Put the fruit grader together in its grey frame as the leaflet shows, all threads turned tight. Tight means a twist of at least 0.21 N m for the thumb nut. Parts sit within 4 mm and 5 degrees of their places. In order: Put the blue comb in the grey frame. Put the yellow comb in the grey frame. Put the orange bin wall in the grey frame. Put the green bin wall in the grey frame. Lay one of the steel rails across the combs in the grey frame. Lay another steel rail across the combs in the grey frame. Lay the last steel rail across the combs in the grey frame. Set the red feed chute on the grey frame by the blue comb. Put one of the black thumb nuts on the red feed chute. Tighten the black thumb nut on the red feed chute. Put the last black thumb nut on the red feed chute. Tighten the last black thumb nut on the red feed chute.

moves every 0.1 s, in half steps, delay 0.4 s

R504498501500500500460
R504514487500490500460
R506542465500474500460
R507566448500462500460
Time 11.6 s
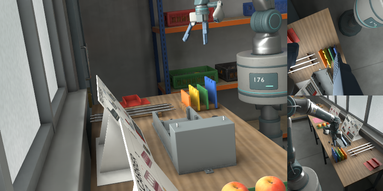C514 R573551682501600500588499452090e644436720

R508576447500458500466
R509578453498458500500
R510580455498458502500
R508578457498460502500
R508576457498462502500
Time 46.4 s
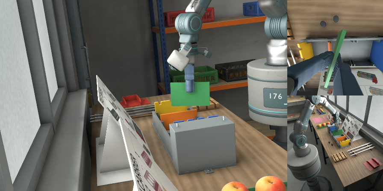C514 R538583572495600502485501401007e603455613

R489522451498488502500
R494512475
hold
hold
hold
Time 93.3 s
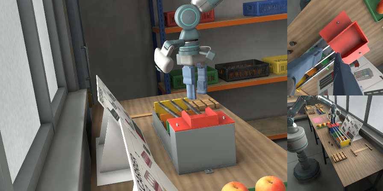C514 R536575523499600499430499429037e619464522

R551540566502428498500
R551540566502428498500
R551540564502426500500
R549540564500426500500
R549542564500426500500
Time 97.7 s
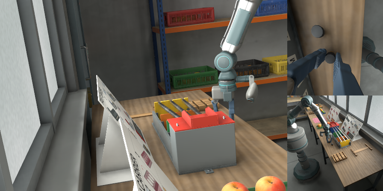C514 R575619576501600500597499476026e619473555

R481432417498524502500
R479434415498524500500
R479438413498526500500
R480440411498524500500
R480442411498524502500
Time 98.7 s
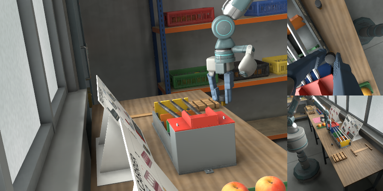C514 R565585539500600500580500439026e632453529

R477482402498524500500
R480502411498522500500
R486520441498516502500
R493528470
R501520494
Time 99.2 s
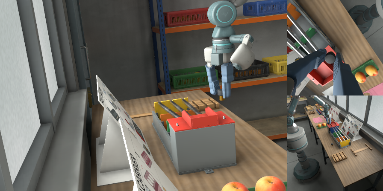C514 R559574514500600501564501423026e634451517

R504506501500500500500
hold
hold
R508508510
R513518517
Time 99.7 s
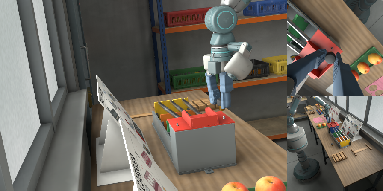C514 R555578500500600500555500417026e630455511

R514522515
R507516505500502500500
R502512498
R500508498
R500504500
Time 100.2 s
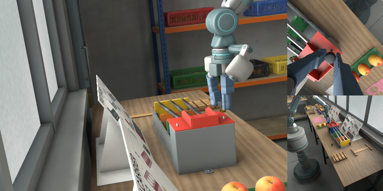C514 R557580502500600500555500417026e629455512

R501500504
R505498507
R507498505
R508498501
R506498499
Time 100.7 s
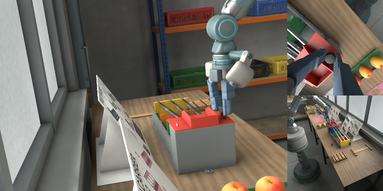C514 R557584502500600500554500416026e628456512

R504500499
R504502501
R502502502
hold
hold
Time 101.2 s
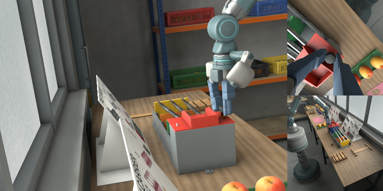C514 R557584503500600500554500416026e628456512

R498500500500548502500
R492500497500596502500
R488500498500618502500
R487500502500620502500
R489500504500622502500
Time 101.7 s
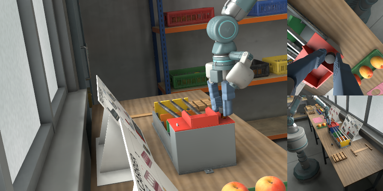C514 R557585502500600500552500415026e627457512

R489500506500622502500
R492500511500620502500
R494500511500620502500
R496500513500622502500
R497500514500622502500
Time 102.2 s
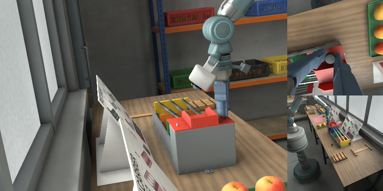C514 R553585503500600500452500412026e625458512

R501500514500622502500
R503500515500622502500
R508500514500622502500
R510500512500622502500
R512500510500622502500
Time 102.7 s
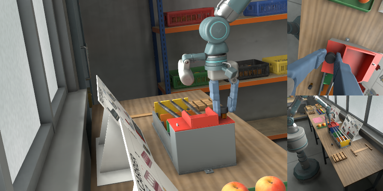C514 R552585505501600500400501500026e624459513

R513500508500614502500
R509500506500574500500
R506500503502530500500
hold
hold
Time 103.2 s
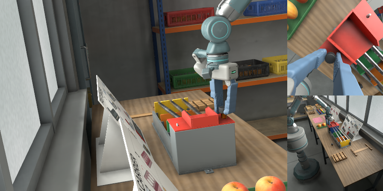C514 R554585508500600499453500588026e625458515

R502500502500500500510
R502500502500500500506
hold
hold
R502494500502492500500
R496474499502452500500
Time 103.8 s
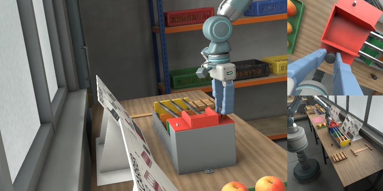C514 R554585509500600499473501596026e626458515

R490458498500408500500
R489466494500384500500
R492486490500380500500
R497498485500380500500
R499498486500380500500
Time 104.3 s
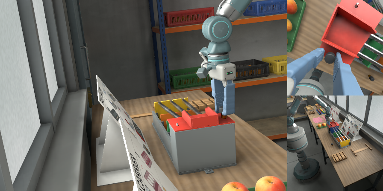C514 R554584509500600500461500592032e626457515

R503496484502380500500
R505496485502380500500
R509498485500380500500
R512498488500380500500
R514500490500380500500
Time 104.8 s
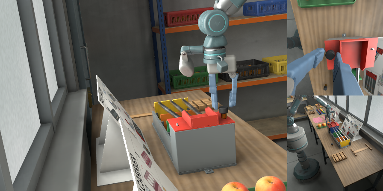C514 R551580506500600500401500511032e626457513

R516502493500380500500
R517512497500380500500
R518518499500380500500
R520518504500380498500
R517514505500388498500
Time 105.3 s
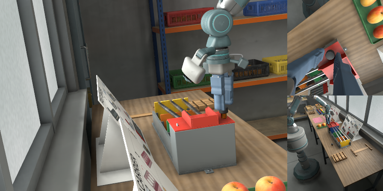C514 R553580502500600501443500418032e628456512

R511506504500428500500
R506500501500472500500
hold
R502498500
hold
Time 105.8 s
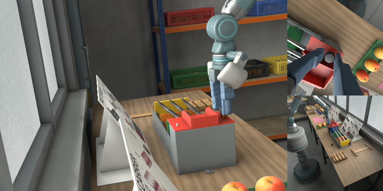C514 R557584502500600500544500410032e628456511

hold
R504496503
hold
hold
R504498501
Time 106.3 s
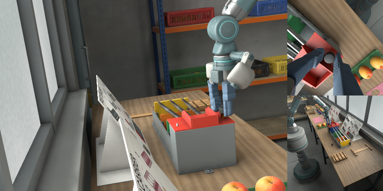C514 R557585502500600500555500417032e627457511

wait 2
R502496502500500502468
R501496504500508502500
R498496502500548500500
R492498499500590500500
R488498498500614500500
R487498502500620502500
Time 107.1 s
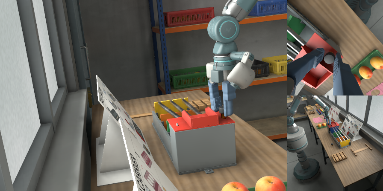C514 R557585502500600500555500416032e628456512

R489498504500622502500
R488498508500620502500
R490498510500620502500
R494498513500620502500
R495498515500620502500
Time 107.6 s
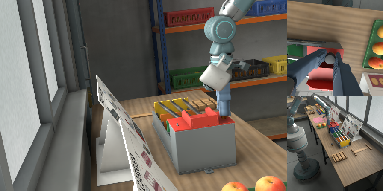C514 R555585502501600500483500401026e626458512

R499498516500620502500
R503498519500620502500
R505498517500620502500
R509498518502620502500
R511498516502620500500
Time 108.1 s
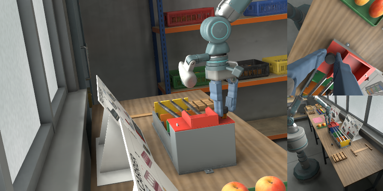C514 R552585504500600500405500469026e625459513

R514498513500620500500
R516498511500612500500
R513498508500572500500
hold
hold
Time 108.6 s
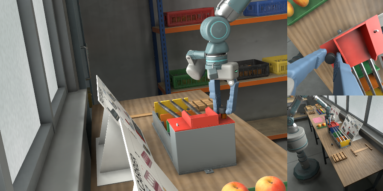C514 R553585507500600499428500569026e625458514

hold
R506498503502500500510
R506498503502500500506
hold
hold
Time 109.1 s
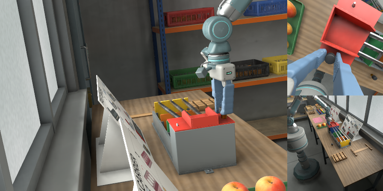C514 R554585508499600499473500596026e626457515

R500486500500474500500
R494468501500428498500
R490462498500392498500
R491478492500380500500
R494492487500380500500
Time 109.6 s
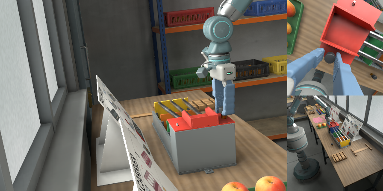C514 R554585509499600500472500596032e626457515

R497498485502380500500
R499498484502380500500
R503498484500380500500
R509498485500380500500
R510496488500380500500
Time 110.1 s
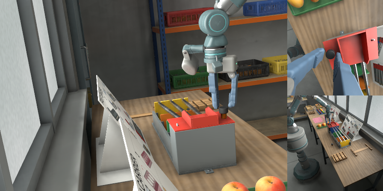C514 R552580507500600500405500532032e627457514

R514498488500380500500
R516502491500380500500
R517508495500380500500
R517516497500380500500
R518518501500380500500
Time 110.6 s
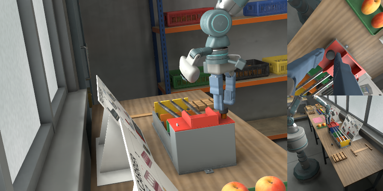C514 R552580503500600501427500432032e627457512

R518516503500380500500
R515508505500406500500
R509504504500450500500
hold
hold
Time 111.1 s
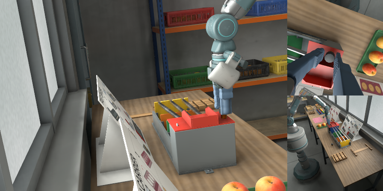C514 R556584502499600500526500403032e628456511

hold
R504496503500502500468
R501496504500508500500
R498496502500548500500
R492498497500592500500
R490498498500616500500
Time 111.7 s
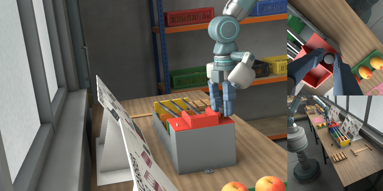C514 R557585502500600500555500417032e628456512

R490498500500620502500
R489498504500620502500
R491498506500620502500
R492498509500620502500
R494498513500620502500
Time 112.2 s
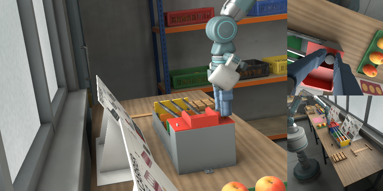C514 R556585502500600500505500400026e627457512

R496498513500622502500
R499496516500622502500
R501498516500620502500
R505498517500620502500
R507498516500620502500
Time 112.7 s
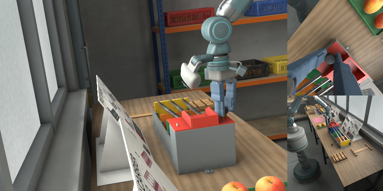C514 R553585503500600500414500449026e625459512

R512498514500620502500
R514498513500620500500
R514498511500612500500
R511498508500572500500
hold
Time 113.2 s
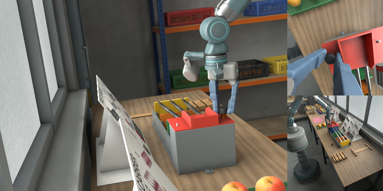C514 R552585507500600500415500552026e625459514

R506498503
hold
R506498503500500500510
R506498503500500500506
hold
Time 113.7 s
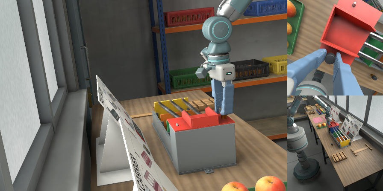C514 R554585508500600500473500596026e626458515

R502496500
R500494500500490500500
R496478499502452500500
R492462501502408500500
R493468495500384500500
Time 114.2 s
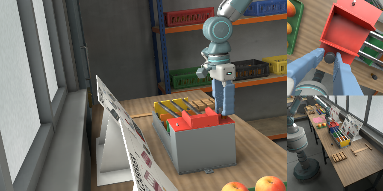C514 R554585509500600500474500597032e626458515

R494486491500380500500
R495498485502380500500
R499498484502380500500
R503496484500380500500
R504496487500380500500
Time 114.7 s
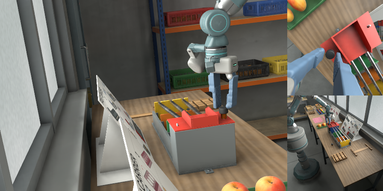C514 R552580508500600500421500561032e627456515

R508496487500380500500
R512498488500380500500
R514500488500380500500
R516504491500380500500
R517512495500380500500
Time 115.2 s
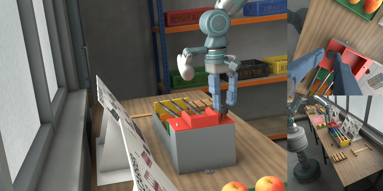C514 R552580504500600500409500459032e627457513

R518518499500380500500
R520518504502380500500
R517514505502388500500
R511506504500428500500
R506500503500470500500
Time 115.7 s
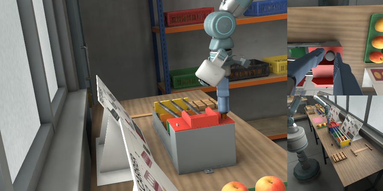C514 R555582502500600500494500400032e628456511

hold
hold
R504498503500502500468
R501498504500510500500
R498498502498548500500
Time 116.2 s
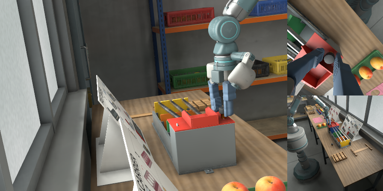C514 R557585502499600500556501417032e628456512

R492496497498592500500
R490496498500616500500
R490496500500620502500
R489496504500620502500
R491496506500620502500
R492496511500620502500
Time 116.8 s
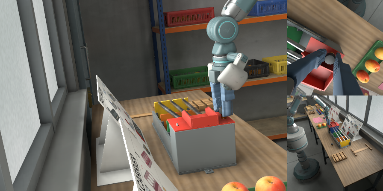C514 R556585502500600500526500403026e627457512

R494496513500620502500
R496496513500620502500
R499496516500620502500
R501496516500622502500
R505496517500622502500
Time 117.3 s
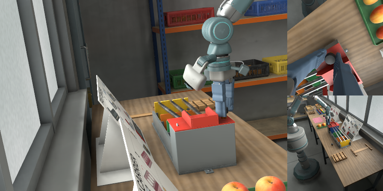C514 R553585503500600500427500432026e625459512

R509496516500620502500
R512496514500618502500
R514496513500620502500
R514496511500612500500
R513496506500572500500
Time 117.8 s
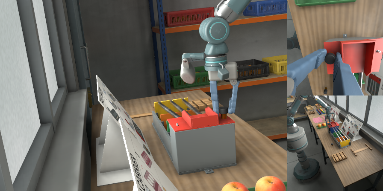C514 R552585506500600500406501533026e624459514

R508496503500528498500
R506496503
hold
R506496503500498500510
R506496503500498500506
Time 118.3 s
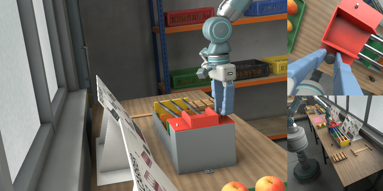C514 R554585508499600500472500596026e626458515

hold
hold
R500496500500492500500
R496478499502452500500
R492462501502408500500
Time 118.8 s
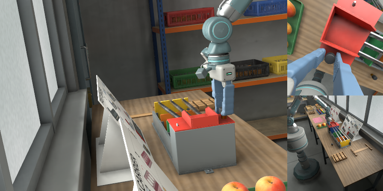C514 R554585509500600500473500596033e626458515

R491468494500384500500
R494486491500380500500
R495498485500380500500
R499498484502380500500
R503498484502380500500
